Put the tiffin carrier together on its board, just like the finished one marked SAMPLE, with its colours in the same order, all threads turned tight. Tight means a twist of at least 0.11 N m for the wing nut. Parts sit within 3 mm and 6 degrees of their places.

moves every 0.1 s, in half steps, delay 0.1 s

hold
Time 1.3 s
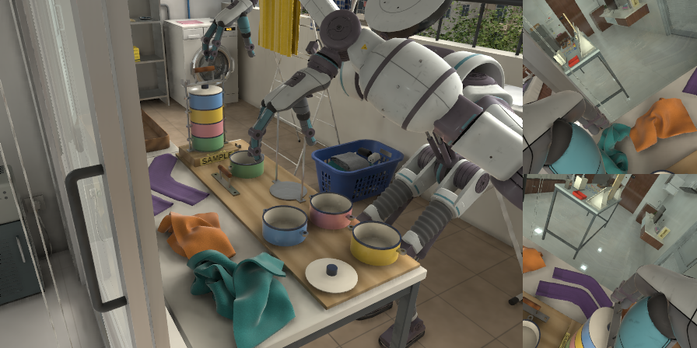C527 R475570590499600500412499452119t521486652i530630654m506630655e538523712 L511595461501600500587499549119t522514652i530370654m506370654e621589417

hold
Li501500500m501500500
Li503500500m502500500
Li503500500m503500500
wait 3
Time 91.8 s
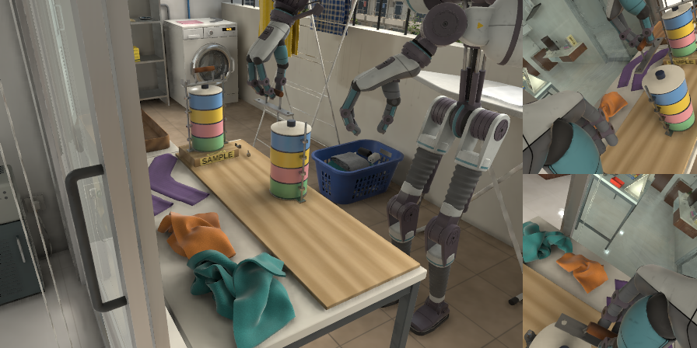C527 R508579526517598510416519450010t521540654i534569655m509572654e526508650 L561590478501600500600499501040t522472653i534412655m509412654e698532451

R547494488
R526518494
R508528497500500500500
R500520500
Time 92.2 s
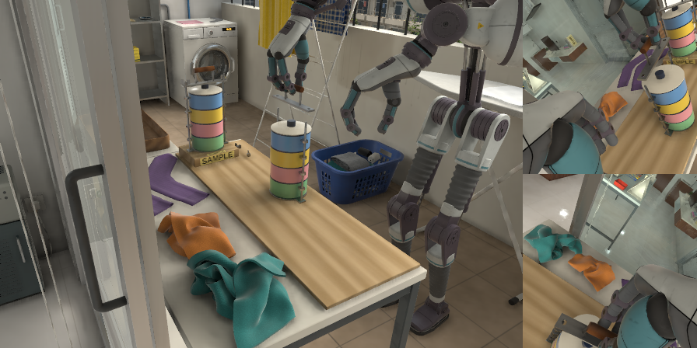C527 R519578524517598510416520450010t521540654i534569655m509572654e527508648 L561591478501600500600499501040t522472653i534412655m509412654e698532451

hold
hold
Rt505521493m500492497
R500502500500502498500
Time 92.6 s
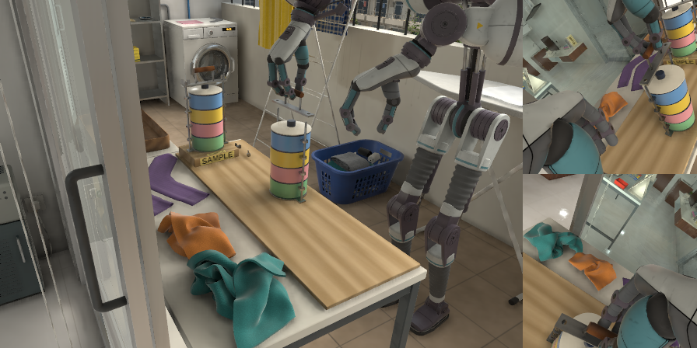C527 R519580524517598510416520450010t521540654i534569655m509572654e526508648 L561590478501600500600499501040t522472653i534412655m509412654e698532451

R496506498502510496500
R494508497502518494500
R494506497
hold
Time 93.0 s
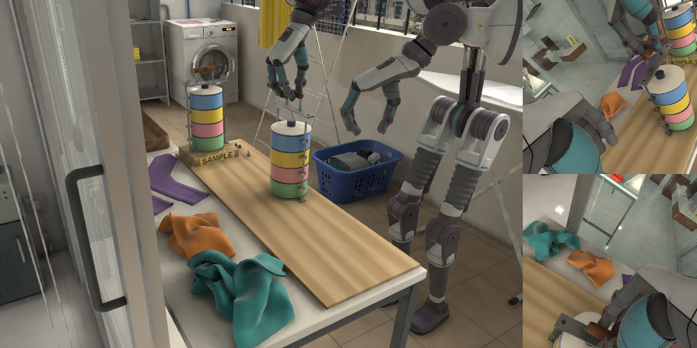C527 R518581524521597509412523457010t521540654i534569655m509572655e527510646 L561591478501600500600499501040t522472653i534412655m509412654e698532451

hold
hold
hold
hold
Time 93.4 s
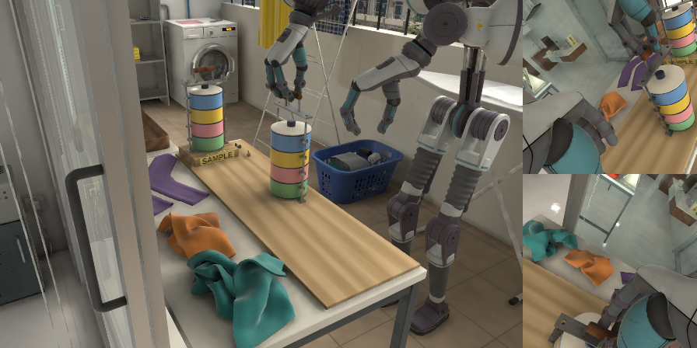C527 R518581524521597509412523457010t521540654i534569655m509572655e527509646 L561590478501600500600499501040t522472653i534412655m509412654e698532451

R500504500502502502500
R502508500
R502510500500500502500
R502510500
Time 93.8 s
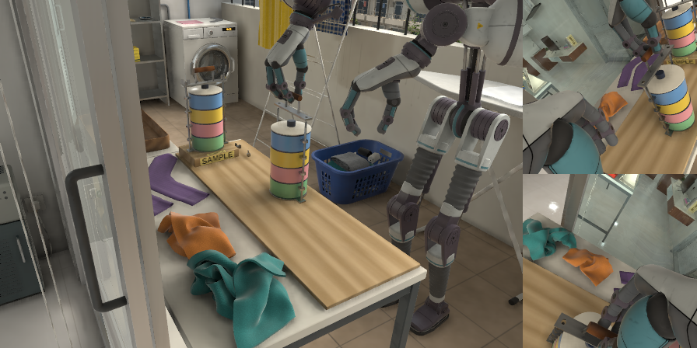C527 R518582524520598510412522458010t521540654i534569655m509572655e527510645 L561591478501600500600499501040t522472653i534412655m509412654e698532451

R500508500e500496498
R500508500i497486495
R500508500
R500508500
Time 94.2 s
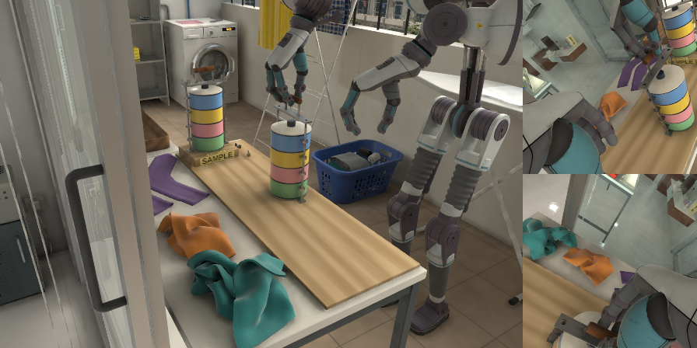C527 R518584524519598509412522458010t521540654i535569655m509572655e527510645 L561591479501600500600499501040t522472653i534412655m509412654e698532451

hold
hold
hold
R500506500
R500514500502502500500
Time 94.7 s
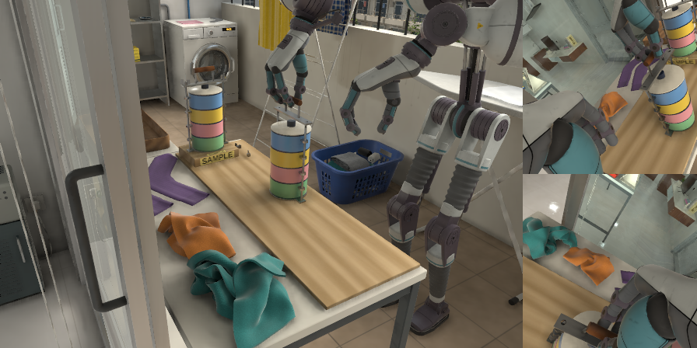C527 R518585524519598509412522458010t521540654i535569655m509572655e527510645 L561590478501600500600499501040t522472653i534412655m509412654e698532451

R500518500
R500514500502502500500
hold
hold
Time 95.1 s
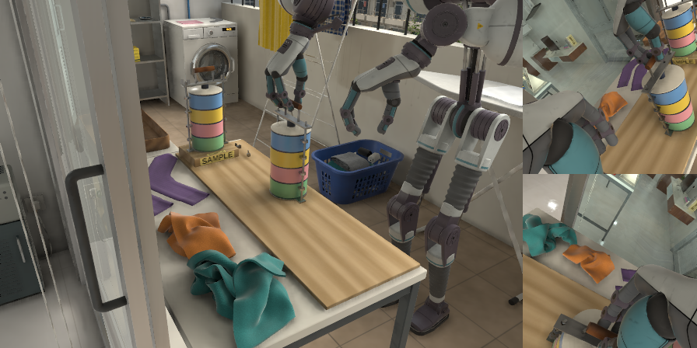C527 R518588524520597510411522459010t521540654i535569655m509571655e527512644 L561591478501600500600499501040t522472653i534412655m509412654e698532451

Rt504516496i497490496m499494498
Rt501505499i499496499m500498499
Rt500499500i500501500m500501500
hold
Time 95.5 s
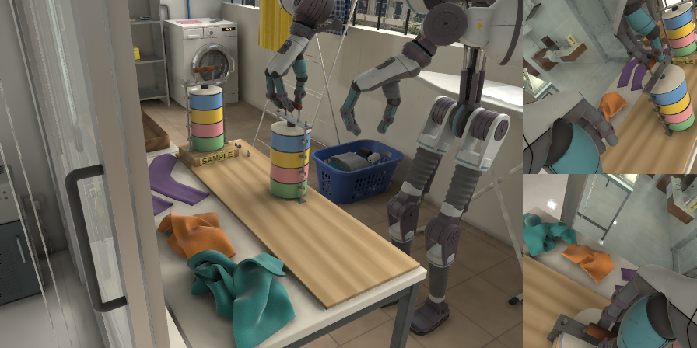C527 R518588524520597510411522459012t521538654i534569656m509572655e527512644 L561591478501600500600499501040t522472653i534412655m509412654e698532451

Ri500501500m500501500
R500498500t501500500i500501500m500501500
R500480500t500498500i500503500m500503500
R500458500t500494499i500510500m500507499
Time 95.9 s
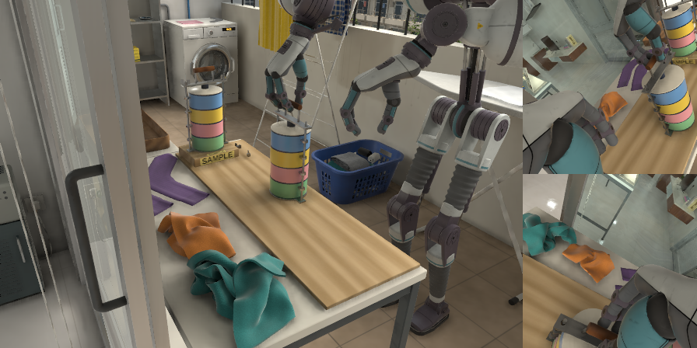C527 R518588524520597511411522460015t521537654i535571656m509574655e527512644 L561591478501600500600499501040t522472653i534412655m509412654e698532451

R496432504t500492499i499513499m500509499e503462510
R495424512t501495500i499509499e503458516
R487448531500496500500t501500500m500503500e499472534
R478492550500492500500e494498553
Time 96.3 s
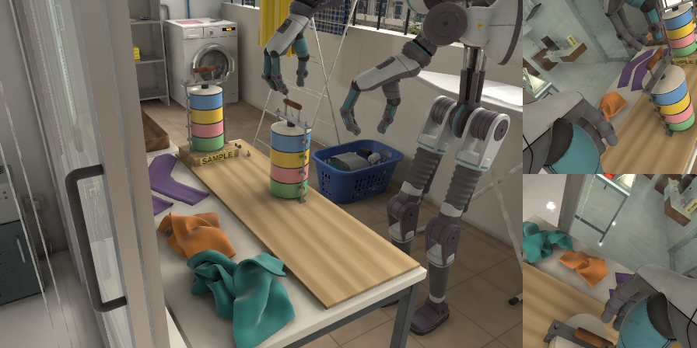C527 R517573527519598510412522459032t521531653i534583655m509583654e527504648 L561590478500600500600500501040t522472653i534412655m509412654e698531451

R466534569500490500500t500502500e492520571
R458550578498490500500i500499500e495528581
R459564584498490500500t500501500e499532584
R463568585500490500500e501534582
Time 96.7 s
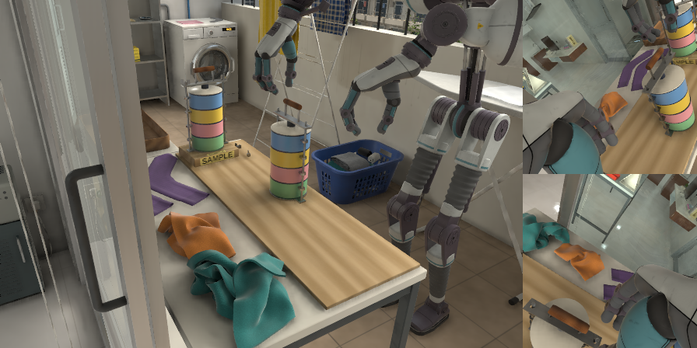C527 R510581540518598511414521453030t522532653i534583655m509583654e526507660 L561591478501600500600499501040t522472653i534412655m509412654e698532451

R465566583500490500500e505534580
R463566581500490500500e508534578
R461566582498490500500e510530577
R461566584498488500500e512528575
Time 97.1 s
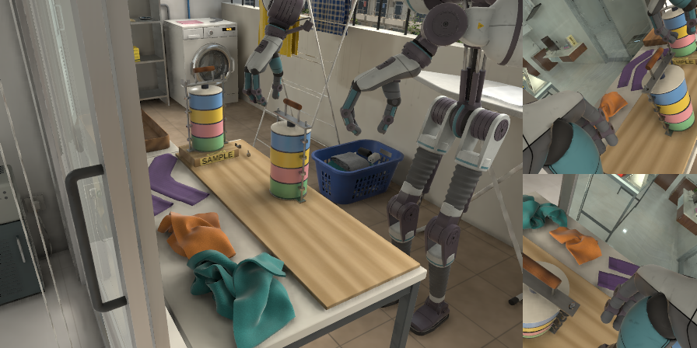C527 R501596559517598512419521446029t522533653i534582655m509583654e527516680 L561590478500600500600500501040t522472653i534412655m509412654e698532451

R461570585500488500500e514530571
R461562582498490500500e518526567
R461564582498490500500e519526563
R463568581498490500500e519526557
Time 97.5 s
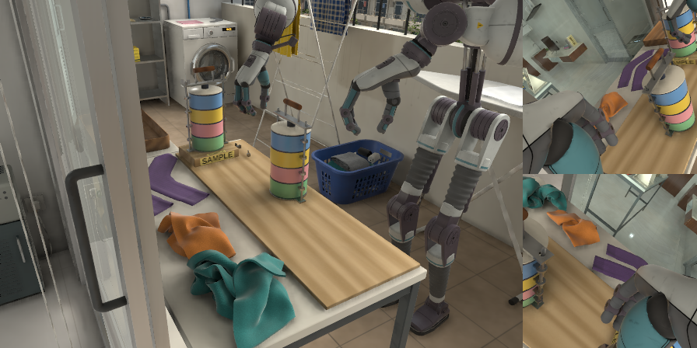C527 R494608574516598513423520440029t522533653i534582655m509583654e529520691 L561590478500600500600500501040t522472653i534412655m509412654e698532451

R468580573500490500500e516530545
R473586558500492500500e512534529
R483598536e507540507
R491598517e502540494
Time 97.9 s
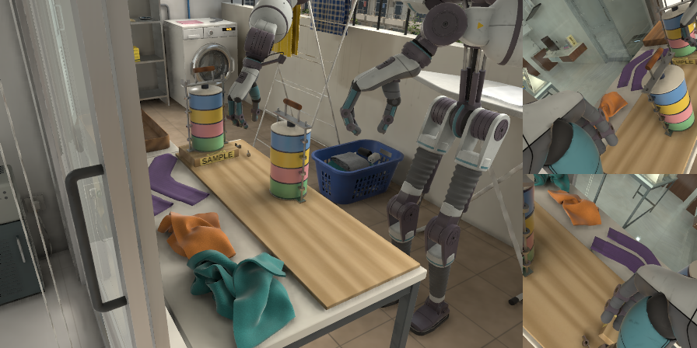C527 R487626588515598514427521435029t522533653i534582655m509583654e532527700 L561590479501600500600499501040t522472653i534412655m509412654e698532451

R498580504e499534486
R500556502e499524490
R500524498498500502500
hold
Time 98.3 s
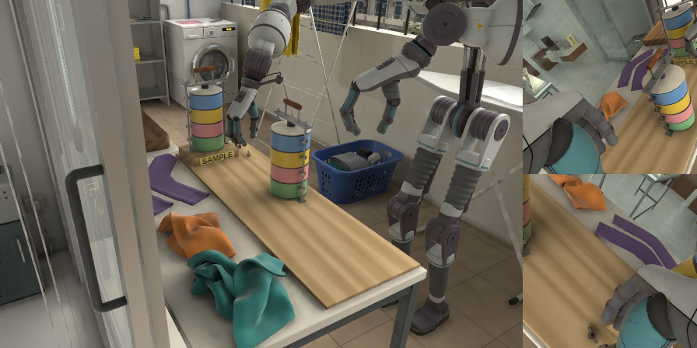C527 R486640589515598514427521435029t522533653i534582655m509583654e532534698 L561590478501600500600499501040t522472653i534412655m509412654e698532451

hold
hold
R502506496t500502500i500499500m500499500
R503514492t500505500i500496500m500496500
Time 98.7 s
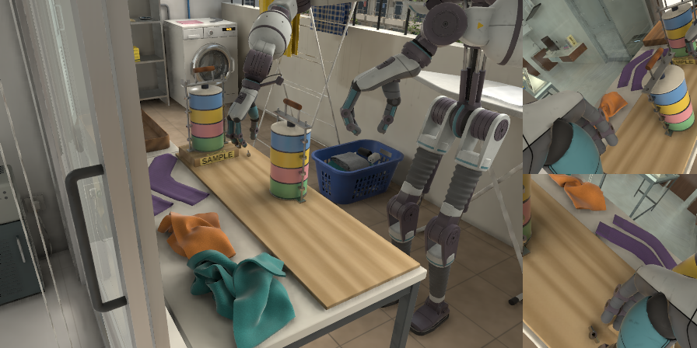C527 R486641589515598513427520435029t522533653i534582655m509583654e532534698 L561590479501600500600499501040t522472653i534412655m509412654e698532451

R505524490
R505528490t500503499i500499500m500499500
R503526494t500508498i500496499m499497499
R500524498t499500500i500499500m500501501
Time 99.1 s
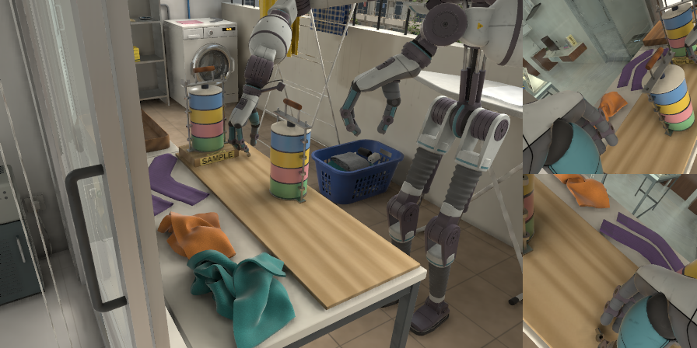C527 R487646587515598513427520435019t522539652i534578654m509579654e532537695 L561591478501600500600499501040t522472653i534412655m509412654e698532451

R500522500t500503500i500498500m500499500
R500520500t501507498i499496499m500497499
R498514500t500498500i500501500m500500501
R498512500t499495501
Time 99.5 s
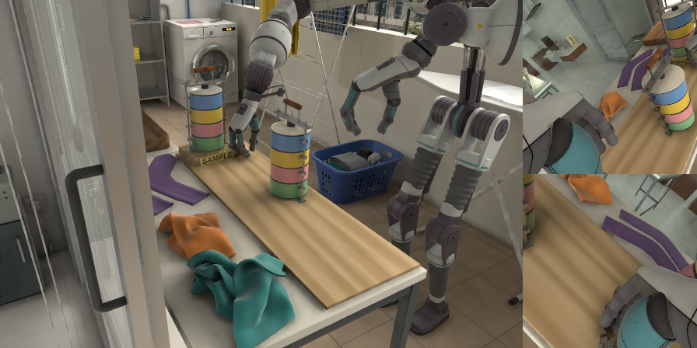C527 R487650587515598513427520434011t522544651i533575654m509577653e532539694 L561591478501600500600499501040t522472653i534412655m509412654e698532451

hold
R500504502
hold
Rm499501500
Rt500501500i500500501m500498500
Rt500505500i500496500m500494499
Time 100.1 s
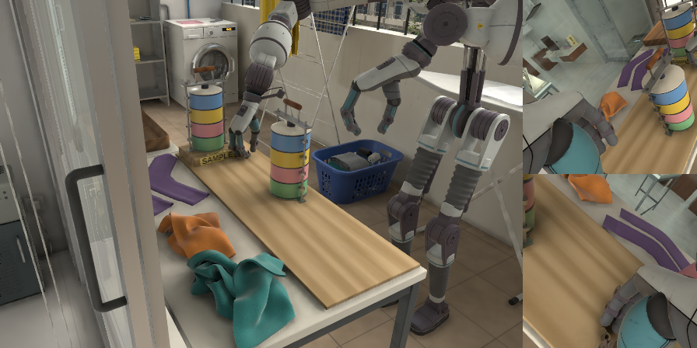C527 R487651587515598513427520434019t521538653i533578654m509578655e532540694 L561591478501600500600499501040t522472653i534412655m509412654e698532451

R500504502i500496500m500494500
Rt500504500i500495500m500494500
Rt500504500i500496500m500495500
Ri500496500m500494499
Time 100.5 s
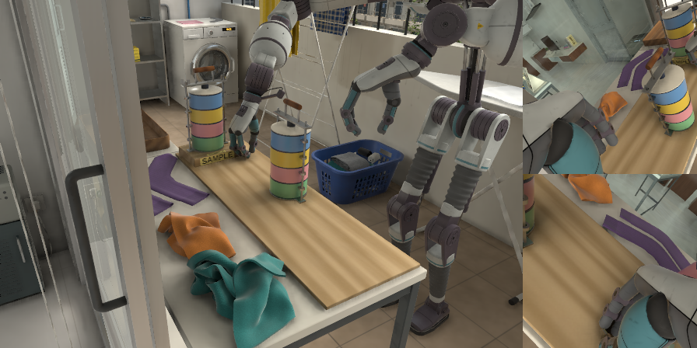C527 R487651587515598513427519434009t521543653i533572654m509572655e532540694 L561591478501600500600499501040t522472653i534412655m509412654e698532451

R500504500t500504500i500495500m500494499
Rt500499500i500496500m500495500
hold
R500504502t501506498i500499499m499498498
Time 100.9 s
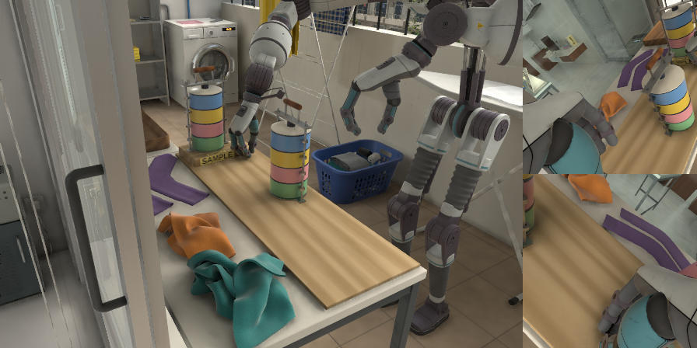C527 R487651587515598513427520435002t521544653i533567655m510567655e532540694 L561591478501600500600499501040t522472653i534412655m509412654e698532451

Rt501508498m499499498
Rt501508498m499499499
Ri500499500
R498498500m500497499
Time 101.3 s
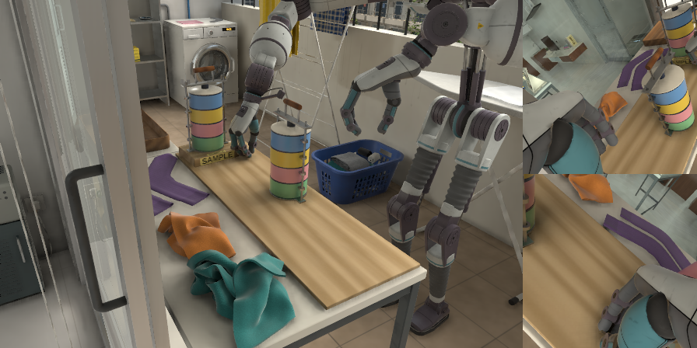C527 R487651587515598513427520434000t521547653i534568654m509567654e532540694 L561591478501600500600499501040t522472653i534412655m509412654e698532451

R498494500t501505499
Re498490500
Rt500505499i499497499
Rt500506498m499496498
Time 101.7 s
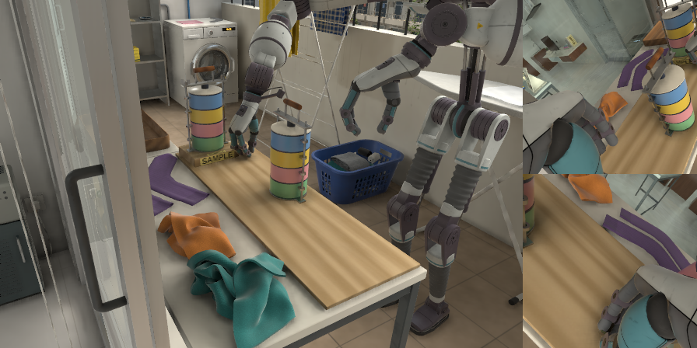C527 R487651587515598513427520434000t522547653i534568655m509567654e532539694 L561590478501600500600499501040t522472653i534412655m509412654e698532451

Rt500508498i499496499m499495498
hold
R500498502t501509497i499495498m500494497
R500496502t501510497i499494498m499493497
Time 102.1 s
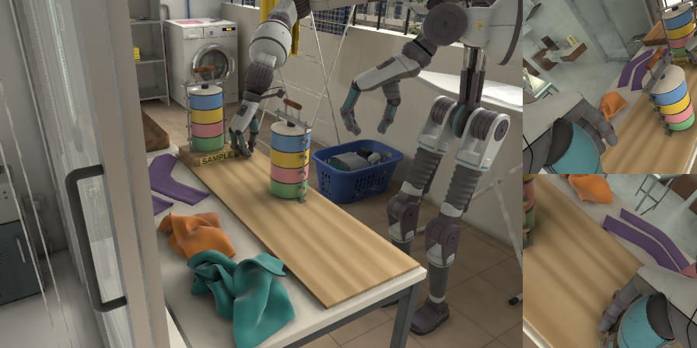C527 R487651587515598513427520434000t521548653i533567654m509567655e532539694 L561590478501600500600499501040t522472653i534412655m509412654e698532451

R500494502t501511497m499493497
R500494500t501512496i499494498
Rt502513496m499492497
Rt502514495i498493497m499491496
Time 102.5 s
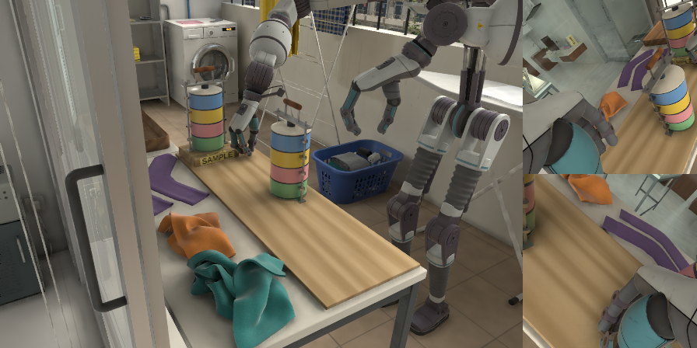C527 R487650587515598513427520434000t521548653i534567655m509567655e532539694 L561590478501600500600499501040t522472653i534412655m509412654e698532451

hold
Rt502515495i498492497
R500496502 Lt500498500i500502500m500501500
R500480502 Lt500495500i500505500m500504500
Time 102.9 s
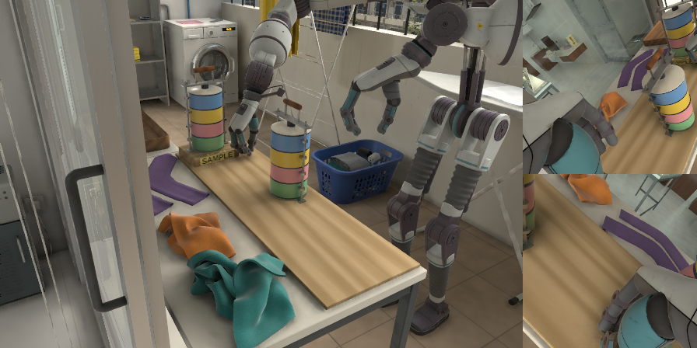C527 R487649587515598513427520434000t521548653i533567654m509566655e532538694 L561591478501600500600499501040t522472653i534412655m509412654e698532451

R498458500 Li500505500m500508500
R498428500 Lt500496500i500505500m500504500
R500406500t501513496i499493498m499492496e502454522 Lt499497500i500505500m500504500
R500392500t501511497i499494498m500493497e502448524 Lt499497500i500505500m500503500
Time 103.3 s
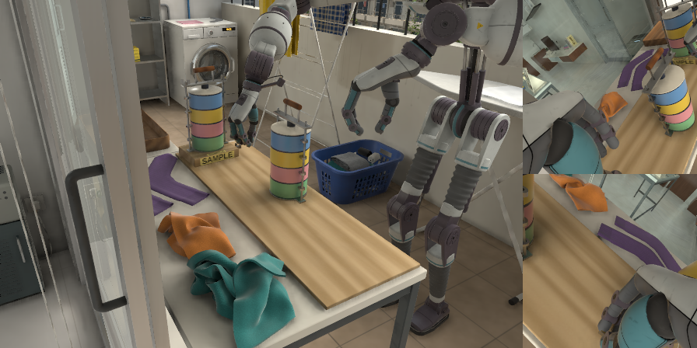C527 R487639587514598513427519435000t521548653i533567654m509566655e532535697 L561590478501600500600499501028t522467653i534418655m509418654e698532451

R502390498t501513495i499493497m500493496e502450520 Lt500497500
R504394496t502515495m499492496e501454518 Lt500500501i500501500m500499500
R503390492t502516494i498493497e501454514 Lt500496499i499503499m500502499
R508390479e500456502 Lt500499500i499500500m500501500
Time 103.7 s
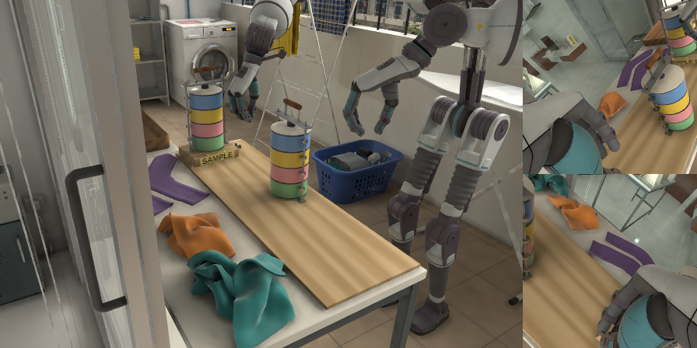C527 R488616587514598513427519435000t521548653i534566654m509566655e533525702 L561591478501600500600499501023t521465653i534422655m509420654e698532451

R517398466500502500500e495460490 Lt500498500i500501500m500500501
R528408448e490464473 Lt501495499i500502500m500501500
R537424433500502500500t501513496e485472459 Lt500499500i500499500m501500500
R541436418500504502500t501515495i499492497e483474445
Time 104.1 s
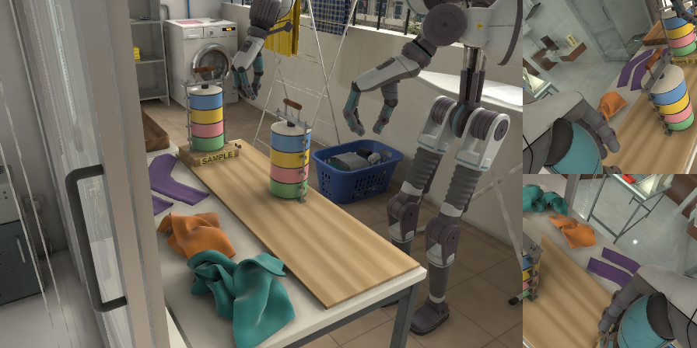C527 R492596579514598512426519435000t521548653i533567654m509566655e532517700 L561591479501600500600499501017t522460653i533424654m509422654e698532451

R545452414500504502500e483478435
R549460408498504502500e482480427
R549464408e484482423 Lm499500500
R551466408498502502500t501513496i498494498e485482421 Lt500501500
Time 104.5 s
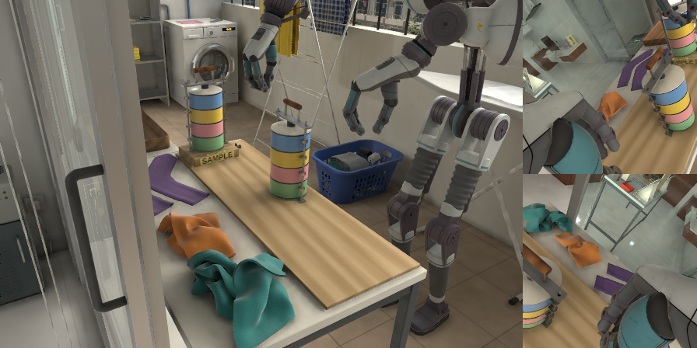C527 R503585558513599511424517438000t521548653i534566654m509566655e528511683 L561591479501600500600499501019t522461653i533422654m509422654e698532451

R549462408498504502500t501511496m500493496e489480419
R551466408498504502500t501511497i499495498m500494497e491482416
R549464408498504502500t501512496i499494498m499493497e495482414
R549466408498502504500t501511497i499495498m499494497e497482414
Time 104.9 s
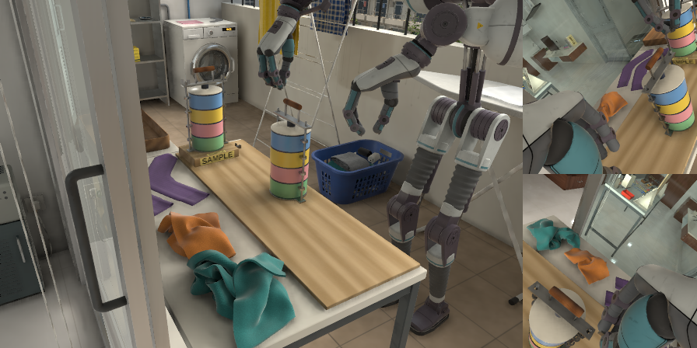C527 R512578541512599509422515439000t521547653i533567654m510566655e526508670 L561591478501600500600499501020t521462653i533422654m509422654e698532451

R549464408496502504500t501512496i499494498e501480412
R551466410498504502500t501511497e505480411
R549468410498504502500e511482411
R543488418498504502500i499495498e511492417
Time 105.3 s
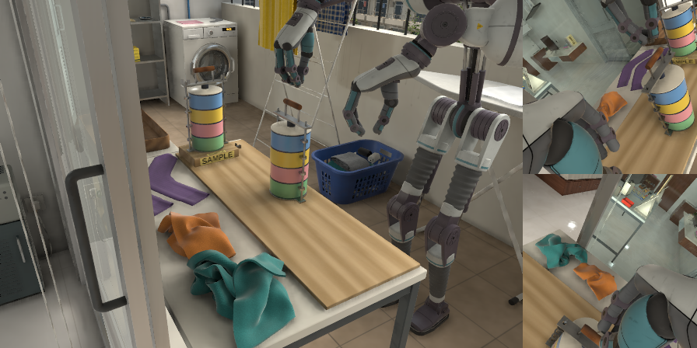C527 R523571522510599508420513441000t521547653i534566654m509566655e526504652 L561591478501600500600499501020t521462653i533422654m509422654e698532451

R537518433498502502500e510508431
R523556460t501512496i498494498e504528455
R508574481t501514495m499493496e500538478
R502572498t501512496e497538492
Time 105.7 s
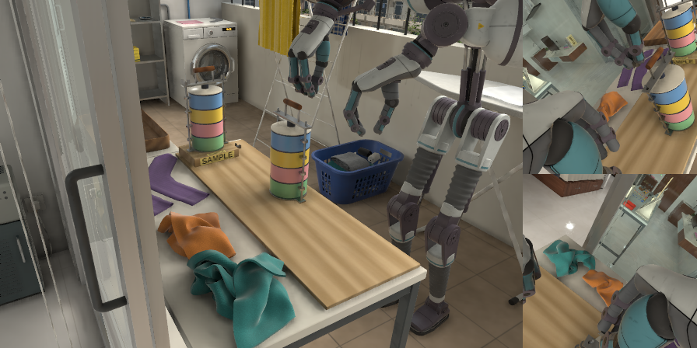C527 R529577510509599507419512442000t521548653i533567655m509566655e529505637 L561590478501600500600499501020t521462653i533422654m509422654e698532451

R500554502e498530498
R500522500e500510502
Rt501510497m499494497
hold
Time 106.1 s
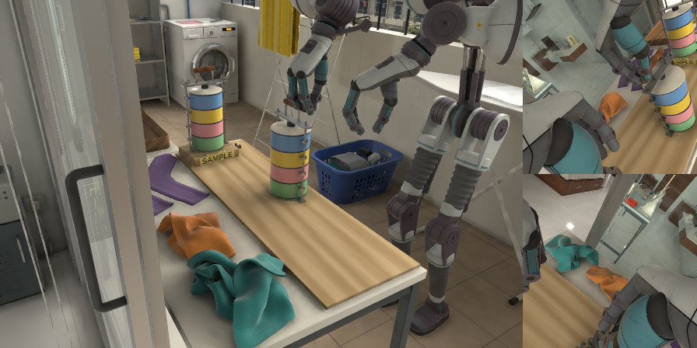C527 R529586510509599507419511442000t521548653i533567655m509566655e528511635 L561590479501600500600499501020t521462653i533422654m509422654e698532451

R500500500498502500500
R498500500
R498500500500500500500
hold
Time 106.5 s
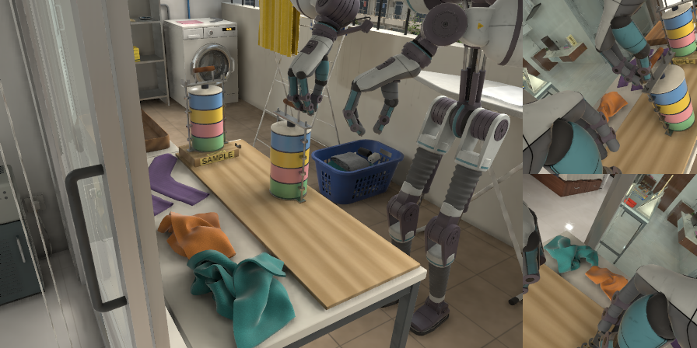C527 R529586510509599506419511442000t521548653i533567655m509566655e528511636 L561591478501600500600499501020t521462653i533422654m509422654e698532451

hold
R502500500
hold
R498502500
R496504500
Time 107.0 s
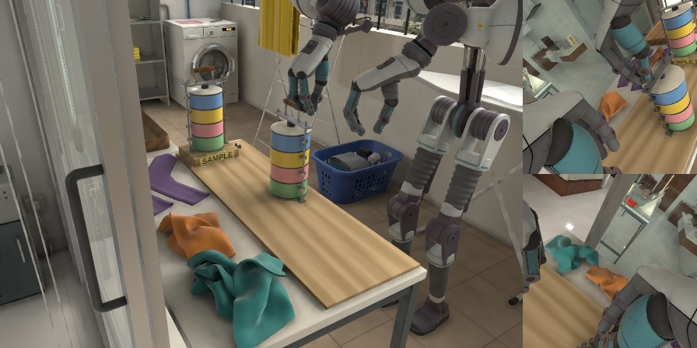C527 R530586510509599506419511442000t521548653i533567655m509566655e528511635 L561590478501600500600499501020t521462653i533422654m509422654e698532451

R496508500
R496508500
R494508500
R494506498
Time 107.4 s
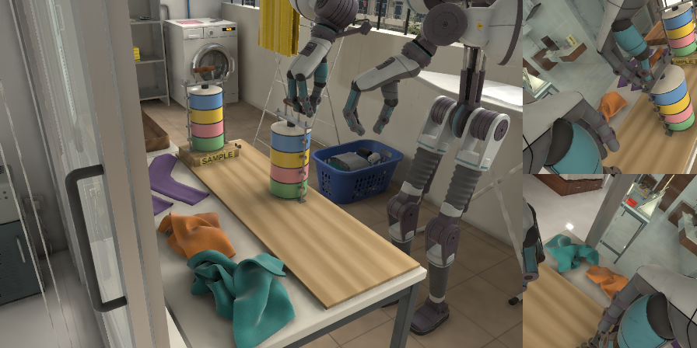C527 R529588510509599506419511442000t521548653i533567655m509566655e528512636 L561591478501600500600499501020t521462653i533422654m509422654e698532451

R494508498
R496508498
R496508500
R498508500
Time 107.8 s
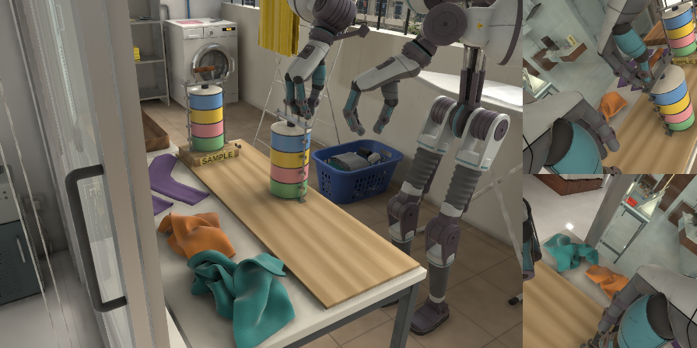C527 R528589510509599506419511442000t521548653i533567655m509566655e528513635 L561591478501600500600499501020t521462653i533422654m509422654e698532451

R500510500t500511496
R500510500
R500510500
R500510500
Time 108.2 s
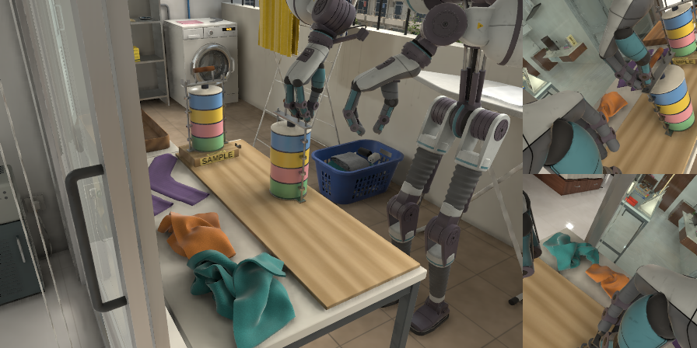C527 R527591510509599506419511442000t521548653i533567655m509566655e528514635 L561591478501600500600499501020t521462653i533422654m509422654e698532451

R500510500
R500508500
R500506502
hold
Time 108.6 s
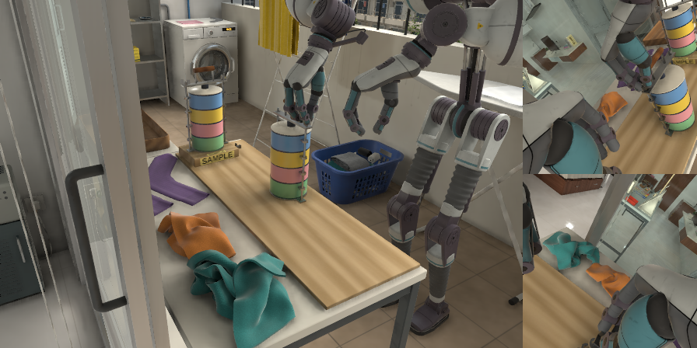C527 R527593509509599506419511442000t521548653i533567655m509566655e528515635 L561591478501600500600499501020t521462653i533422654m509422654e698532451

R500500500t501513496i499493497m500493496
R500500500m500492496
hold
hold
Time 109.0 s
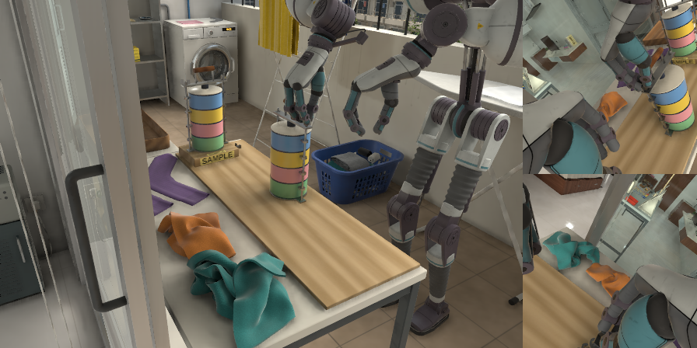C527 R527593510509599506419511442000t521548653i533566654m510566654e528515635 L561591478501600500600499501020t521462653i533422654m509422654e698532451

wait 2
Rt500509497i499495498m499495497
R502498500t500503499i500498499m500498499
Rt500499500i500501500m500501500
R500500500
Rt500499500i500501500m500501500
R500498500t500499500i500501500
